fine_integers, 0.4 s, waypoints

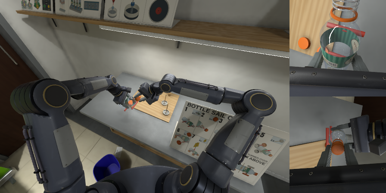R 497 -29 206, 34 60 -72, 27 67 69, 29. L 552 39 110, 9 -39 -92, -88 40 -25, 57. Base. Camera 54 -11 676, 69 -9 -72, -12 -99 0
49672,-2865,20628,5577,26689,10449,2912,55160,3930,11037,15493,-25134,5839,5710,0,0,0

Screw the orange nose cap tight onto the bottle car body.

49598,-2375,20217,5760,26456,10263,0,55122,3937,11074,15486,-25132,5845,4755,11,-1,-4
